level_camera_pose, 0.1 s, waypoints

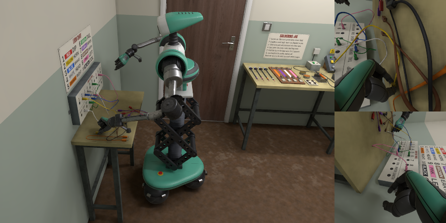R -385 789 1935, -75 66 2, -3 -1 -100, 11, tips 15 29 124, 15 65 125, 6 44 74, -10 40 66, -22 39 60. L -391 955 1287, -71 69 -12, 17 1 -99, 0, tips 14 -36 124, 16 -57 126, 7 -45 63, -10 -43 56, -22 -42 51. Base. Camera 1768, 2 52 85, 100 -4 0
R404697734425566502497499400011t500500500i500500500m500500500r500500500l500500500 L402739572429569488517501401000t500500500i500500500m500500500r500500500l500500500 B500500500

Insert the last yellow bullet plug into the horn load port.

R404697734425566502497499400010i501499499m500499499 L402739572429570488517500402000t505471487i505528486r500501501l501502501
